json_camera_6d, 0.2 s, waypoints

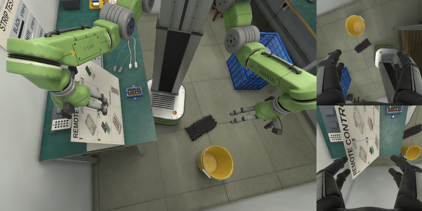R -249 15 504, -8 40 92, 99 -10 13, 101, tips 18 -59 147, 18 58 147, -18 58 147, -18 -58 147. L 397 64 626, -8 39 92, -99 -15 -2, 126, tips 18 74 147, 18 -74 147, -18 -74 147, -18 74 147. Base. Camera 1584, 8 -40 -92
{"right": {"position": [-0.249, 0.015, 0.504], "rotation": [-0.143, -0.913, 0.383, 0.987, -0.102, 0.125], "gripper": 0.101, "thumb": [0.018, -0.059, 0.147], "index": [0.018, 0.058, 0.147], "middle": [-0.018, 0.058, 0.147], "ring": [-0.018, -0.058, 0.147]}, "left": {"position": [0.397, 0.064, 0.626], "rotation": [-0.135, 0.906, -0.402, -0.988, -0.154, -0.016], "gripper": 0.126, "thumb": [0.018, 0.074, 0.147], "index": [0.018, -0.074, 0.147], "middle": [-0.018, -0.074, 0.147], "ring": [-0.018, 0.074, 0.147]}, "base": [0.000, 0.000, 0.000]}

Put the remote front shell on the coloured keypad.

{"right": {"position": [-0.303, 0.004, 0.491], "rotation": [-0.177, -0.907, 0.382, 0.981, -0.133, 0.138], "gripper": 0.101, "thumb": [0.018, -0.059, 0.147], "index": [0.018, 0.059, 0.147], "middle": [-0.018, 0.059, 0.147], "ring": [-0.018, -0.059, 0.147]}, "left": {"position": [0.397, 0.063, 0.626], "rotation": [-0.135, 0.906, -0.402, -0.988, -0.154, -0.015], "gripper": 0.126, "thumb": [0.018, 0.074, 0.147], "index": [0.018, -0.074, 0.147], "middle": [-0.018, -0.074, 0.147], "ring": [-0.018, 0.074, 0.147]}, "base": [0.000, 0.000, 0.000]}
